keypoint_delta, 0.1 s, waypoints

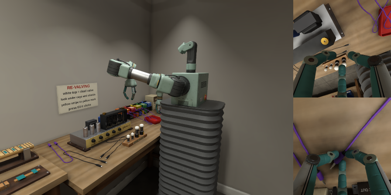R 146 467 1703, -2 100 4, -96 0 -29, 18, tips 0 -17 147, 15 8 146, -14 9 147. L -123 217 1213, 0 100 0, 52 0 86, 31, tips 0 24 147, 20 -12 146, -20 -12 146. Base. Camera 482, 0 17 98, 100 -1 0

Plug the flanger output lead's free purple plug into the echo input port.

R501505501495499499504500502t500500500i498499500m499499499 L500500502498501495502501503t500500500i500500500m500500500 B500500500
